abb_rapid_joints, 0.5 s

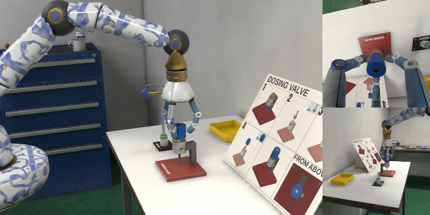R joints 8 41 -17 71 12 70 -70, 590 -172 950, 0 0 -100, 71 71 0, 50, tips 0 -33 146, 28 16 147, -29 16 146. Torso joints 487. Camera 144 -1215 1351, 34 90 -28, 93 -36 -4
MoveAbsJ [7.8,40.7,-17.4,71.4,12.0,69.8,-70.4], vmax, fine, tool0;
g_MoveTo 49.9;
Set_thumb [0.0,-33.0,146.4];
Set_index [28.4,16.4,146.7];
Set_middle [-28.6,16.4,146.0];
Set_torso [486.9];

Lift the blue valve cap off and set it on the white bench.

MoveAbsJ [0.1,42.9,-31.3,71.5,22.1,71.6,-11.1], vmax, fine, tool0;
g_MoveTo 50.3;
Set_thumb [0.0,-33.3,146.4];
Set_index [28.1,16.4,146.9];
Set_middle [-28.7,16.4,146.0];
Set_torso [485.7];
